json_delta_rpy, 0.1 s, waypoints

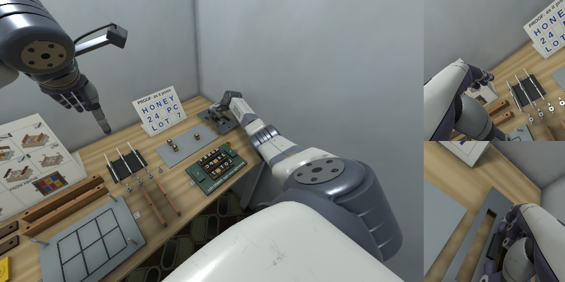R 660 -546 865, 1 0 -100, 100 1 1, 30, tips 16 16 107, 16 78 108, 6 43 74, -9 40 66, -21 39 60. L 518 -46 1245, 0 0 -100, -100 0 0, 96, tips 15 12 123, 21 -106 124, 4 -106 125, -13 -107 122, -28 -104 102. Camera 109 -51 1490, 51 -44 -73, -65 -76 0

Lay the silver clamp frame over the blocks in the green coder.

{"right": {"position": {"x": 0.0, "y": 0.4, "z": -4.8}, "rotation": {"roll": 0.0, "pitch": 0.1, "yaw": -0.5}, "grip": 0.25, "thumb": {"thumb_x": 0.7, "thumb_y": 3.8, "thumb_z": -0.9}, "index": {"index_x": 0.8, "index_y": -4.7, "index_z": -0.8}, "middle": {"middle_x": 0.0, "middle_y": 0.0, "middle_z": 0.1}, "ring": {"ring_x": 0.0, "ring_y": 0.0, "ring_z": 0.1}, "little": {"little_x": 0.2, "little_y": 0.0, "little_z": 0.1}}, "left": {"position": {"x": 0.6, "y": -0.5, "z": 0.1}, "rotation": {"roll": 0.0, "pitch": 0.1, "yaw": 0.0}}}
